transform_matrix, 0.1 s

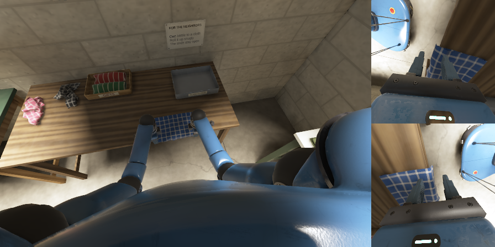R 487 -151 65, 9 0 -100, -100 0 -9, 47. L 486 107 68, 0 0 -100, 99 11 0, 44. Base. Camera 95 -13 928, 47 -9 -88, -19 -98 0
right matrix: -0.001 -0.996 0.087 0.487 -1.000 0.001 0.003 -0.151 -0.003 -0.087 -0.996 0.065; gripper: 0.047
left matrix: -0.112 0.994 0.003 0.486 0.994 0.112 0.002 0.107 0.002 0.004 -1.000 0.068; gripper: 0.044
base: 0.000 0.000 0.000

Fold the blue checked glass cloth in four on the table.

right matrix: 0.000 -0.983 0.183 0.478 -1.000 0.000 0.001 -0.145 -0.002 -0.183 -0.983 0.079
left matrix: -0.254 0.967 0.004 0.491 0.967 0.254 0.003 0.109 0.002 0.004 -1.000 0.088
